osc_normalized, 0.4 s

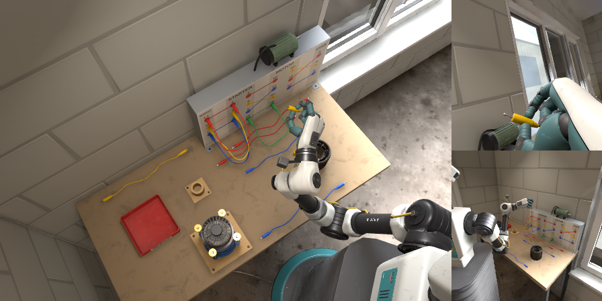R 427 -399 456, 65 -70 -29, -41 -65 64, 1, tips 18 35 106, 19 56 107, 7 45 62, -10 44 55, -22 42 51. Base. Camera 386 162 1418, 18 -35 -92, -94 -35 -5

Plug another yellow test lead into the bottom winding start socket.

[0.024, 0.011, -0.005, 0.000, 0.000, 0.000, 1.00, 0.000, 0.000, 0.000, 0.000, 0.000, 0.000, 0.000, 0.000, 0.000, 0.000, 0.000, 0.000, 0.000, 0.000, 0.000, 0.006, 0.007, 0.001]
